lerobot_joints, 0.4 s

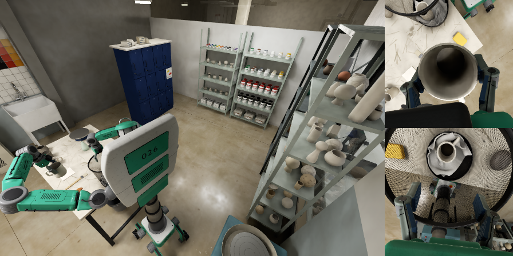R joints 106 -13 72 55 -61 -84 55, 518 117 316, -8 -1 -100, 15 -99 0, 87. L joints 129 54 56 84 -51 -91 -85, 517 407 434, -10 -29 -95, -95 33 0, 78. Torso joints 484. Base. Camera -673 277 1397, 51 -60 -62, -74 -67 3
{"right_j1.pos": 105.6, "right_j2.pos": -13.4, "right_j3.pos": 72.2, "right_j4.pos": 54.8, "right_j5.pos": -61.2, "right_j6.pos": -84.2, "right_j7.pos": 54.7, "right_grip.pos": 75, "left_j1.pos": 129.3, "left_j2.pos": 54.3, "left_j3.pos": 56.5, "left_j4.pos": 83.5, "left_j5.pos": -50.8, "left_j6.pos": -90.8, "left_j7.pos": -85.5, "left_grip.pos": 67, "t1.pos": 483.5, "forward.pos": 0.0, "left.pos": 0.0, "turn_left.pos": 0.0}

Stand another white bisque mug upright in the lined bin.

{"right_j1.pos": 114.1, "right_j2.pos": -3.6, "right_j3.pos": 75.2, "right_j4.pos": 67.4, "right_j5.pos": -59.9, "right_j6.pos": -85.9, "right_j7.pos": 57.7, "right_grip.pos": 75, "left_j1.pos": 129.6, "left_j2.pos": 50.2, "left_j3.pos": 56.9, "left_j4.pos": 90.4, "left_j5.pos": -48.9, "left_j6.pos": -84.8, "left_j7.pos": -77.1, "left_grip.pos": 59, "t1.pos": 483.4, "forward.pos": 0.0, "left.pos": 0.1, "turn_left.pos": 0.0}
